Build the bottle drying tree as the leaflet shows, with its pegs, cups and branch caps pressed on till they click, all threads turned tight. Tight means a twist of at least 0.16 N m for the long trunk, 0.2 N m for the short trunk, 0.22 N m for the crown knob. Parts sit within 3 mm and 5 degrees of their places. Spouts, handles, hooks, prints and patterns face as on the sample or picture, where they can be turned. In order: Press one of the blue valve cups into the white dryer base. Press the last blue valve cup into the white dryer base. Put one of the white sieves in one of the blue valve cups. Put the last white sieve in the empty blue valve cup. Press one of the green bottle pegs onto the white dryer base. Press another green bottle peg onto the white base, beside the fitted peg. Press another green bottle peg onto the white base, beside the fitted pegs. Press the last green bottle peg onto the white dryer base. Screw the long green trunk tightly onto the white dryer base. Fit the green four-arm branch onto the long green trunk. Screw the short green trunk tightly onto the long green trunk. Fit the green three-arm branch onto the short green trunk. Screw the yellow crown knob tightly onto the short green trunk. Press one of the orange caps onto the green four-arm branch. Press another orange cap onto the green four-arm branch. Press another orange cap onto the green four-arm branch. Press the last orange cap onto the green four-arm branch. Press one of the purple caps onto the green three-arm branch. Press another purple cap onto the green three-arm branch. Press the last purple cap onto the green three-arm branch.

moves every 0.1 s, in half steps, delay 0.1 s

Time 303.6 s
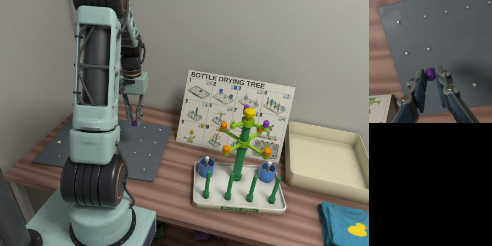C535 R467645463500600500401500513017e465526389

R583452460497522499500
R584452462498522501500
R584452462500522500500
R583452460499522498500
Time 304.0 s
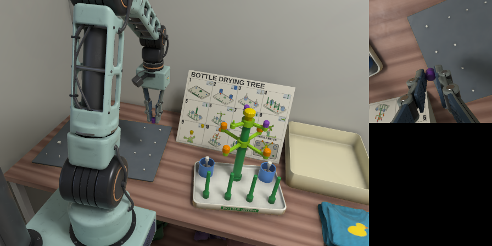C535 R485634455499600501404499529017e468522379

R585452459499522498500
R583452463499522498500
R584452462499522498500
R586452461499522498500
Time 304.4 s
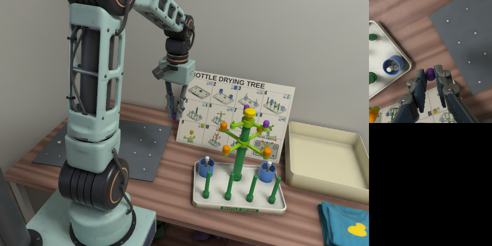C535 R504623446500600501411500545017e469520372

R585452459498522501500
R583452460498522501500
R584452462499522498500
R584452462499522498500
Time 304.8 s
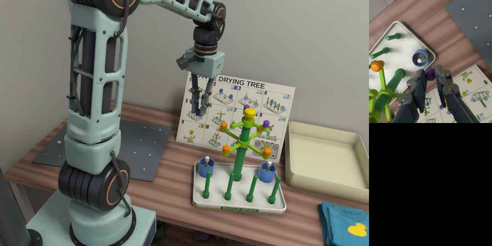C535 R522612437499600500420499559017e472520370

R580460462499522498500
R570472465499518498500
R558482473499516498500
R546494480500512500500
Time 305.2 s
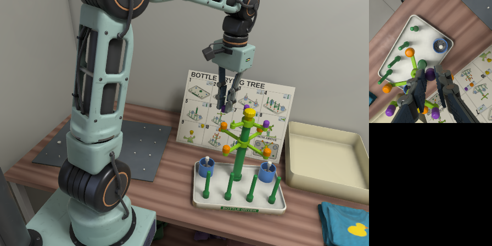C535 R539604429500600500429500571017e476521371

R531500486500508500500
R515502494
hold
hold
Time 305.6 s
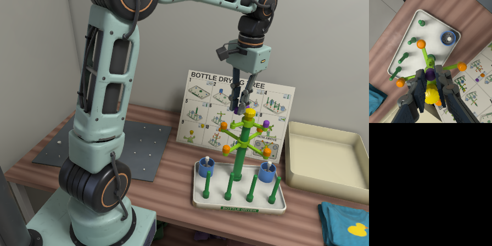C535 R545604426500600500433500574017e477521372

hold
R494516497
R488532495
R492530498502500499500
